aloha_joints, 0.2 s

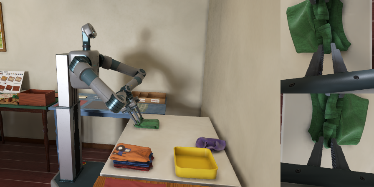R joints 57 33 -97 130 -158 86 8, 486 -71 831, 49 14 -86, 87 0 50, 20. L joints 71 26 -114 129 24 -82 24, 485 53 832, 49 -14 -86, -87 0 -50, 20. Torso joints 774. Base. Camera 702 -1859 1472, -11 97 -22, 99 11 2
[1.234, 0.462, -1.985, 2.251, 0.423, -1.425, 0.415, 0.15, 0.990, 0.571, -1.696, 2.269, -2.765, 1.505, 0.140, 0.16, 0.774, 0.000, 0.000, 0.000]

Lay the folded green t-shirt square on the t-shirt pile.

[1.255, 0.462, -1.968, 2.271, 0.473, -1.435, 0.409, 0.15, 1.006, 0.575, -1.678, 2.291, -2.718, 1.518, 0.139, 0.16, 0.774, 0.000, 0.000, 0.000]
